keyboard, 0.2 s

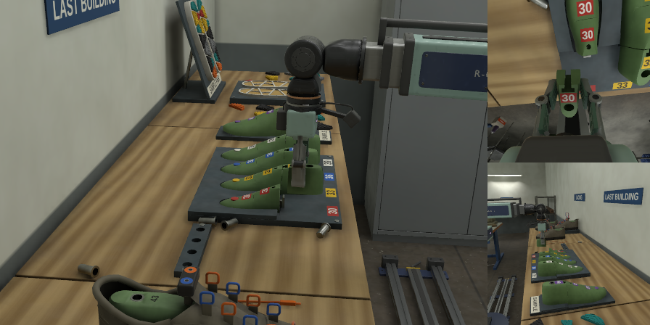R 115 414 1093, 0 100 -1, 19 1 98, 37. Camera 517, 1 34 94, 100 -2 0

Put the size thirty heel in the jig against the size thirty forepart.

> a2 f12 w17 q2 x37
